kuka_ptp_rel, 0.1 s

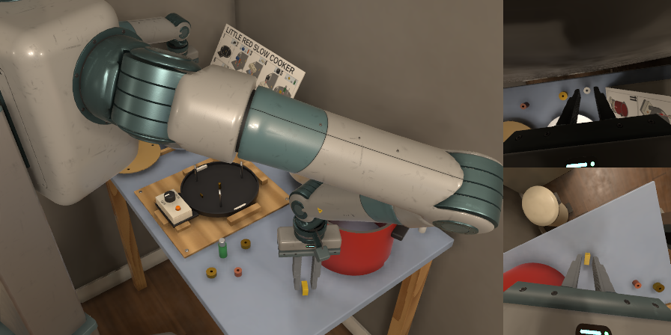R joints 61 63 -120 124 -139 57 42, 323 -349 33, -1 0 -100, -62 79 0, 27. L joints 55 26 -54 42 48 -77 82, 746 414 62, 4 13 -99, 95 -33 0, 33. Torso joints 884. Base. Camera -306 -674 961, 62 46 -64, 58 -81 -2

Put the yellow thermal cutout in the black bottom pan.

R: PTP_REL {A1 -0.13, A2 -0.06, A3 0.04, A4 -0.06, A5 -0.10, A6 -0.02, A7 0.07}
